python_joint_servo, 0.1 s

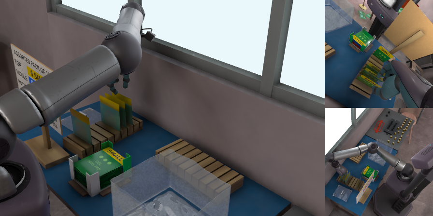R joints -16 76 76 46 -51 109 -133, 494 362 157, 17 5 -99, -94 -28 -17, 14, tips 15 26 124, 15 68 125, 6 43 74, -10 40 66, -21 39 60. Torso joints 683. Base. Camera 51 -711 707, 43 77 -48, 87 -49 1
arm.servo_j([-0.273, 1.327, 1.328, 0.811, -0.890, 1.901, -2.319])
arm.gripper.move(0.014)
arm.move_thumb(0.015, 0.026, 0.124)
arm.move_index(0.015, 0.068, 0.125)
arm.move_middle(0.006, 0.043, 0.074)
arm.move_ring(-0.010, 0.040, 0.066)
arm.move_little(-0.021, 0.039, 0.060)
torso.move(0.683)
base.move(0.000, 0.000, 0.000)

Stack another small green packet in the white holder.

arm.servo_j([-0.276, 1.333, 1.323, 0.809, -0.894, 1.894, -2.330])
arm.move_thumb(0.015, 0.027, 0.124)
arm.move_index(0.015, 0.067, 0.125)
arm.move_ring(-0.010, 0.040, 0.065)
arm.move_little(-0.021, 0.039, 0.059)
